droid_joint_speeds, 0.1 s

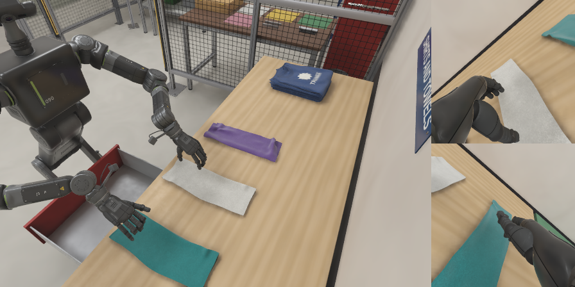R joints 61 46 -75 95 31 -57 60, 581 -219 904, 15 0 -99, 99 1 15, 0, tips 65 95 80, 23 80 105, 5 84 111, -13 78 106, -37 100 104. L joints 60 24 -65 80 29 -69 53, 616 107 914, 7 0 -100, -100 -1 -7, 83, tips 15 3 124, 21 -96 125, 4 -96 125, -13 -96 122, -28 -97 106. Torso joints 347. Base. Camera 1053 -459 1761, -34 61 -72, 88 48 0

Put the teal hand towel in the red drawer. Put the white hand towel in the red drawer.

[0.24, -0.33, -0.07, -0.59, 0.33, 0.02, -0.24, 1.00, 0.000, 0.000, 0.000, 0.000, 0.000, 0.000, 0.000, 0.000, 0.000, 0.000, 0.000, 0.000, 0.000, 0.000, 0.000, 0.04, -0.09, -0.03, -0.21, -0.05, 0.11, -0.06, 0.13, 0.000, 0.000, 0.000, 0.000, 0.000, 0.000, 0.000, 0.000, 0.000, 0.000, 0.000, 0.000, 0.000, 0.000, 0.000, -0.008, 0.000, 0.000, 0.00]
